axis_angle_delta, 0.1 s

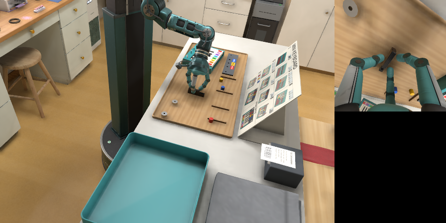R 333 56 819, 0 0 -100, -49 87 -1, 34, tips 0 -25 152, 22 13 153, -22 13 153. Base. Camera 1024 -762 1575, -55 52 -65, 64 76 7

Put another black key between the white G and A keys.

position: 0.0 0.0 -0.5; rotation: 0.27 -0.96 0.09 0.1; gripper: 3.4; thumb: 0.0 0.0 0.1; index: 0.0 0.0 0.0; middle: 0.0 0.0 0.0
base: 0.0 0.0 0.0
